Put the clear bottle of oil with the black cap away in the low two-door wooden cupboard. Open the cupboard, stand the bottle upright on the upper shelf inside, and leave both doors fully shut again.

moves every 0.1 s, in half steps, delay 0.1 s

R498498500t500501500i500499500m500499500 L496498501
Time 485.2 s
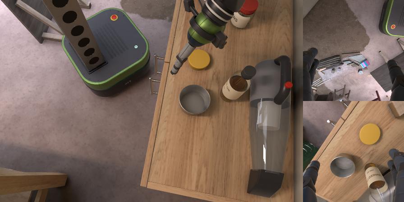C572 R525629323500600500583500556126t500425646i512574647m488574647e480567394 L510629574500600500417500444126t500575645i512426647m488426647e458542539

R491502508498498502500t500509500i500491500m500491500
R483508519495496505500t500512500i500488500m500488500
R466518543489494514500t500511499i500489499m500489499
R446530569482490522500t500510499i500490499m500490499
R426538594477486529500t500511500i500489500m500489500
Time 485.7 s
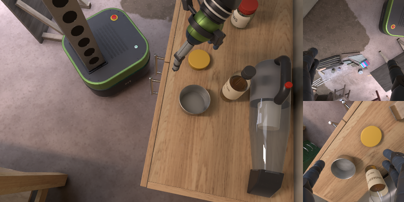C572 R524631325497600498582504557108t500437646i512562647m488562647e478568396 L510629574500600500417500444126t500575645i512426647m488426647e458542539

R414544606472482534500t500512500i500488500m500488500
R407546609470480536500t500512500i500488500m500488500
R405548610468478537500t500512500i500488500m500488500
R405554610468476535500t500512500i500488500m500488500
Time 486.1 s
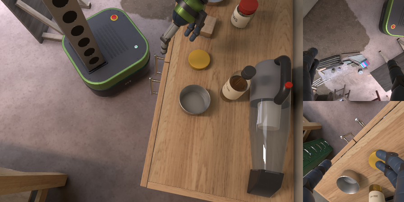C572 R510638342479596481573528562077t500452645i512546646m488546646e462570411 L510629574500600500417500444126t500575645i512426647m488426647e458542539

R405560608468474533500t500512500i500488500m500488500
R406568606470472526500t500512500i500488500m500488500
R405576602471470520500t500504500i500497500m500497500
R406584593476468511500t500515497i500488498m500488498
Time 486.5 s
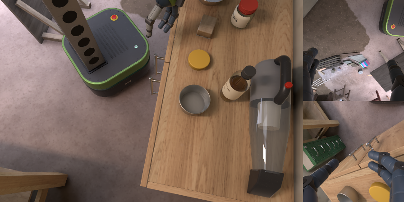C572 R497646357468587464560548564052t500465646i512534647m488534647e452569414 L510629574500600500417500444126t500575645i512426647m488426647e458542539

R402590586480468502500t500503500i500498500m500498500
R402592574486470492500t500515496i500488498m500488498
R402592562493474485500t500497501i500501501m500501501
R415578543499480482500
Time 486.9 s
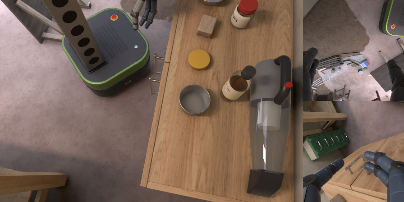C572 R483659371473580447546559566035t500475644i512526646m488526646e442567409 L510629574500600500417500444126t500575645i512426647m488426647e458542539

R430560528503486483500i500504501m500504501
R454538515506492487500
hold
hold
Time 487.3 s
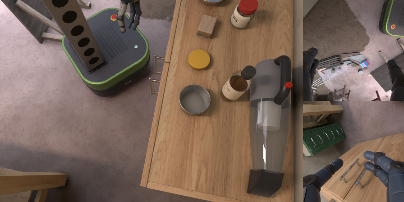C572 R472669376485581444544556570039t500471645i512528647m488528647e439566399 L510629574500600500417500444126t500575645i512426647m488426647e458542539

hold
hold
hold
R498500500
hold
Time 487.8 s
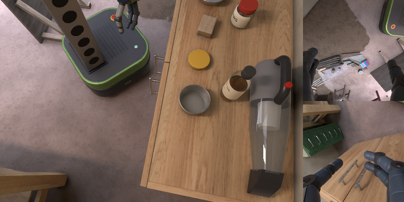C572 R471670377487583445545554571040t500471645i512528647m488528647e438565398 L510629574500600500417500444126t500575645i512426647m488426647e458542539

hold
R493502493500496498500
R480506481501488494500
R464510462502476487500
R450510440504464481500
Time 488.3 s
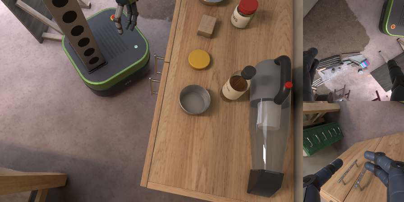C572 R469671375490583445544554572040t500471645i512528647m488528647e438565397 L510629574500600500417500444126t500575645i512426647m488426647e458542539

R444506421508456478500
R445500407512454475500 L497498496
R455494405514456477500
R465488415515462481500
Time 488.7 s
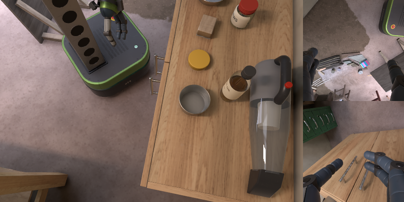C572 R462672364511585448532546583040t500471645i512528647m488528647e429559384 L510629574500600500417500444126t500575645i512426647m488426647e458542539

R480488437511472486500
R489490461
hold
hold
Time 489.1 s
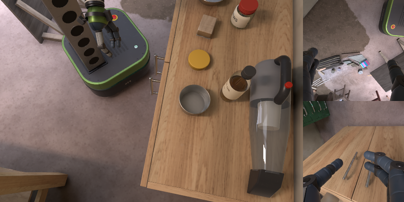C572 R459671354525586456523539589040t500471645i512528647m488528647e424551370 L510629573500600500417500444126t500575645i512426647m488426647e458542539

hold
hold
hold
hold
R498500498
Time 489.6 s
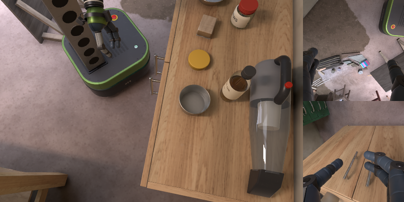C572 R459670354525586456522539589040t500471645i512528647m488528647e423551370 L510629574500600500417500444126t500575645i512426647m488426647e458542539

R496500499
hold
hold
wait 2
R504502489504496497500
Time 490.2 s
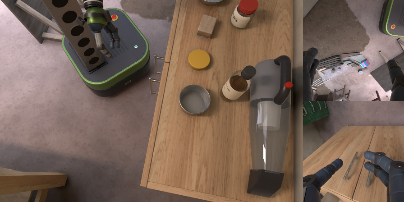C572 R458670354525586456522539589040t500471645i512528647m488528647e423551370 L510629574500600500417500444126t500575645i512426647m488426647e458542539

R510504478507494495500
R524510455513492493500
R539516436521490492500
R554524418527490493500
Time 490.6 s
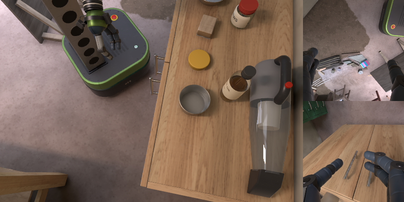C572 R460671351528587459521536591040t500471645i512528647m488528647e426549365 L510629574500600500417500444126t500575645i512426647m488426647e458542539

R566530410532492498500
R579536412537494501500
R592542415538494507500
R601544430538496509500
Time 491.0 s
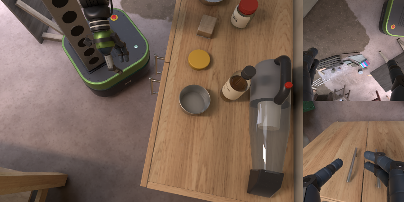C572 R469676339531592475517521596040t500471645i512528647m488528647e448545348 L510629573500600500417500444126t500575645i512426647m488426647e458542539

R604544446532494508500
R595538463523496506500
R579532479515496503500
R559524489
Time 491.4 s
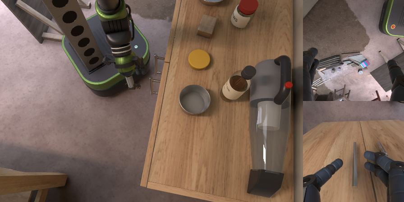C572 R484683330528596493514503599040t500471645i512528647m488528647e471544345 L510629573500600500417500444126t500575645i512426647m488426647e458542539

R539516492
R522508498
R510504498
hold
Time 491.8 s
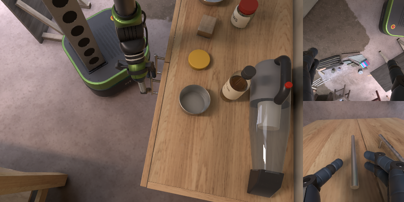C572 R492687328527596496513500599040t500471645i512528647m488528647e479547349 L510629573500600500417500444126t500575645i512426647m488426647e458542539

hold
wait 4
R498498502
hold
hold
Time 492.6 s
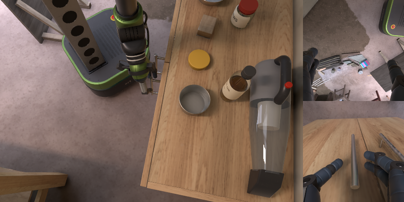C572 R493687328527596496513500599040t500471645i512528647m488528647e479547350 L510629573500600500417500444126t500575645i512426647m488426647e458542539

hold
Rt500504500i500495500m500495500
hold
R498498500t500504500i500495500m500495500
Rt500504500i500495500m500495500
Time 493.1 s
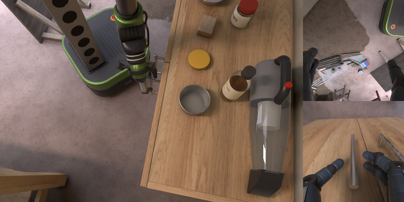C572 R493687328527596496513500599034t500474645i512525647m488525647e479547350 L510629573500600500417500444126t500575645i512426647m488426647e458542539

Rt500504500i500495500m500495500
Rt500504500i500495500m500495500
Rt500504500i500495500m500495500
Rt500504500i500495500m500495500
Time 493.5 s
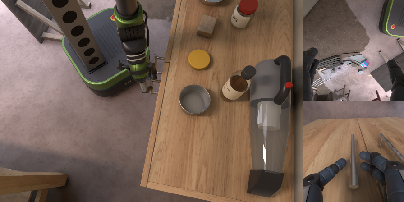C572 R493687328527596496513500599024t500478645i512519647m488519647e479547350 L510629573500600500417500444126t500575645i512426647m488426647e458542539

Rt500504500i500495500m500495500
Rt500504500i500495500m500495500
Rt500504500i500495500m500495500
Rt500504500i500495500m500495500
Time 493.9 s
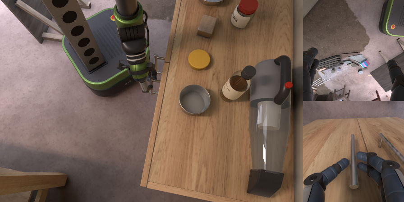C572 R493687328527596496513500599013t500483645i512513647m488513647e479547350 L510629573500600500417500444126t500575645i512426647m488426647e458542539

Rt500504500i500495500m500495500
Rt500502500i500495500m500495500
R498498500t500501500i500499500m500499500
Rt500513494i500491495m500491495
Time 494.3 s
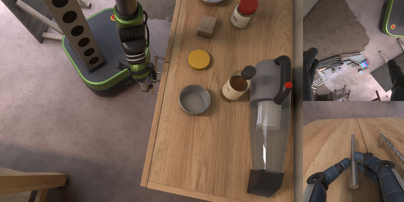C572 R493687328527596496513500599005t500487646i512508647m488508647e479547350 L510629573500600500417500444126t500575645i512426647m488426647e458542539

Rt500524486i500482490m500483490
Rt500530481i500477487m500478487
Rt500523486i500480489m500487493
R492498502t500522487m500490495
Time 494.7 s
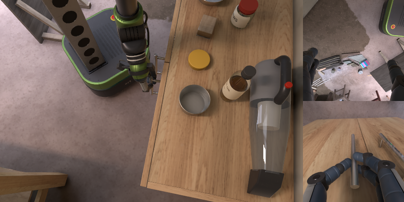C572 R493687328527596497513500599000t500489644i512507646m488501643e479547350 L510629573500600500417500444126t500575645i512426647m488426647e458542539

R484498503t500525485i500477488m500489494
R468498504t500528483i500475486m500486493
R452498503500500498500t500525485i500477487m500489494
R431498503t500528483i500475486m500486493
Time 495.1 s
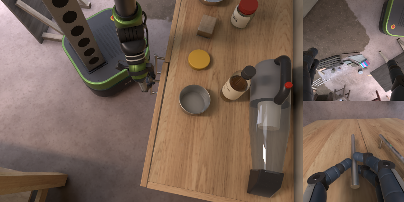C572 R492687328527596497513500599000t500489644i512507646m488501644e478547349 L510629573500600500417500444126t500575645i512426647m488426647e458542539

R414498500
R399498495m500486492
R390498490t500527483
R387498485498500498500
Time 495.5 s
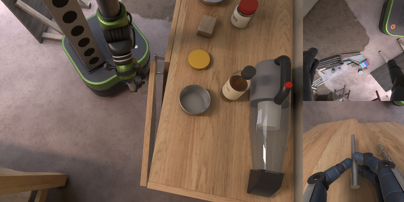C572 R481687328527596497512499599000t500490644i512507646m488502644e467547348 L510629573500600500417500444126t500575645i512426647m488426647e458542539

R386498481i500476487m500482489
R387498475
R390498468498500498500
R391498464
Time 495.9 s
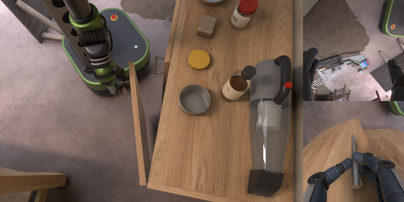C572 R461687325527596497512500599000t500491643i512507646m488503645e448547350 L510629573500600500417500444126t500575645i512426647m488426647e458542539

R394498459500500498500
R401498460
R413496462
R433496468
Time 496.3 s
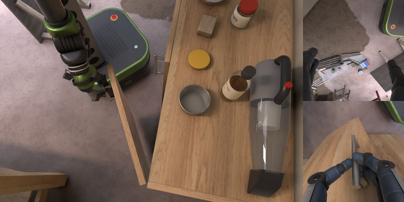C572 R447687320526596498511499599000t500491643i512507646m488504645e441549355 L510629574500600500417500444126t500575645i512426647m488426647e458542539

R455496478498500498500
R473496487
hold
hold
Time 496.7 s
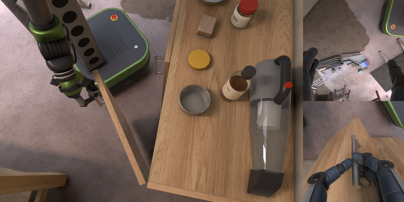C572 R439687315526596498511499599000t500491643i512506646m488505645e439551360 L510629573500600500417500444126t500575645i512426647m488426647e458542539

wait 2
Rt500524485i500479488m500480489
Rt500509494i500495495m500496496
Rt500480503i500522502m500522502
Rt500465503i500539501m500537502
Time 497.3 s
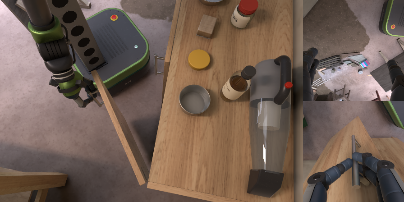C572 R438687315526596497511500599000t500490643i512507645m488506645e439552360 L510629573500600500417500444126t500575645i512426647m488426647e458542539

R496498503t500463503i500539502m500537502
Rt500474500i500527499m500528499
Ri500512499
Rt500496500m500509499
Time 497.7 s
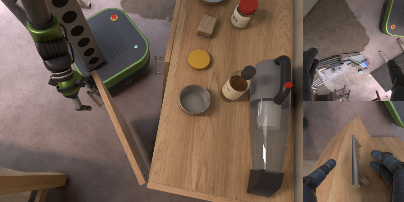C572 R438686315527596497511500599072t500454646i512544647m488542647e438552360 L510629574500600500417500444126t500575645i512426647m488426647e458542539

Rt500499500m500503500
hold
Rm500499500
R498500498
R497500496
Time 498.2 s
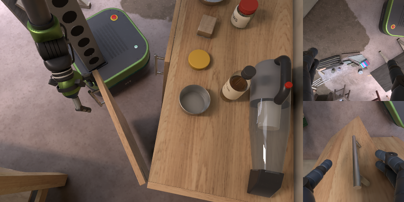C572 R438686315527596497511500599082t500450646i512549647m488550647e439552361 L510629573500600500417500444126t500575645i512426647m488426647e458542539

R495500497
R493498497
R487494498
R482486501
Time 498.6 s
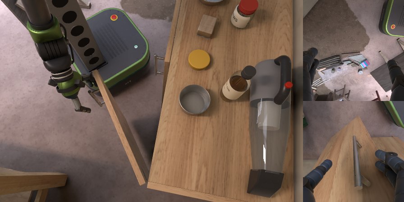C572 R438686315527596497511500599082t500450646i512549647m488549647e439552361 L510629573500600500417500444126t500575645i512426647m488426647e458542539

R470474504
R461464508
R453454509498498498500
R453450509492494500500
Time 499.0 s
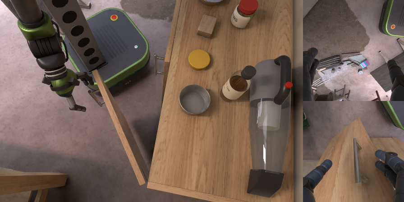C572 R433683315527596497511500599082t500450646i512549647m488549647e434548357 L510629573500600500417500444126t500575645i512426647m488426647e458542539

R459450508484486501500
R467450506476478503500
R478450504470470504500
R490450502464466505500
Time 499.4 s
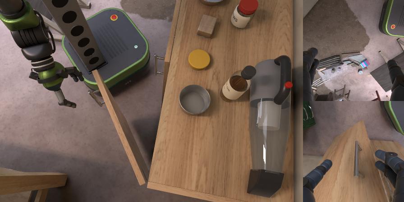C572 R427675316526596490503509600082t500450646i512549647m488549647e424539353 L510629573500600500417500444126t500575645i512426647m488426647e458542539

R502450502462464505500
R512450500462464505500
R520450498463462507500
R530450496463462507500
